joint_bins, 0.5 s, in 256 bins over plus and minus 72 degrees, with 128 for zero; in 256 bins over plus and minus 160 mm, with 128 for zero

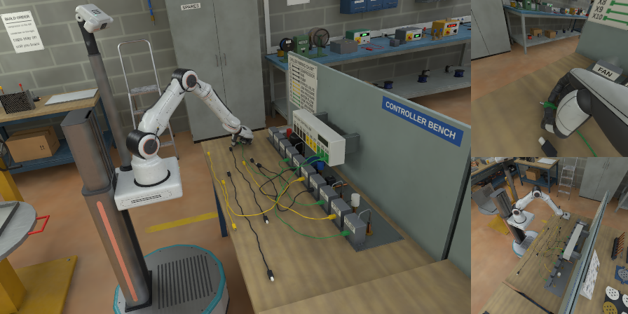R joints -33 47 99 -59 -20 90, 580 480 1, -19 39 -90, 89 45 0, 4, tips 24 48 154, 26 85 157, 9 61 106, -14 57 94, -31 56 84. Torso joints 546. Base. Camera 238 -1368 912, 15 87 -47, 97 -22 -11

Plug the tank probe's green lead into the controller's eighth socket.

128 129 128 130 128 126 0 128 132 127 128 124 128 128 128 128 128 128 128 128 128 128 128 128 128 128
